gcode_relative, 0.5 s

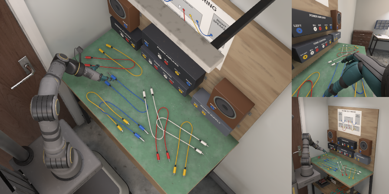R 443 182 155, 68 0 -73, 0 -100 0, 61, tips 13 -11 103, 13 89 104, 5 37 62. Base. Camera 93 -473 1593, 26 28 -92, 73 -68 0

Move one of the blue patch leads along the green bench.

G91 G1 X19.1 Y-4.9 Z-14.0 A-4.4 B-3.9 C10.0 S33.1
M100 (thumb) 0.3 19.1 -11.4
M100 (index) -1.0 -20.8 -13.0
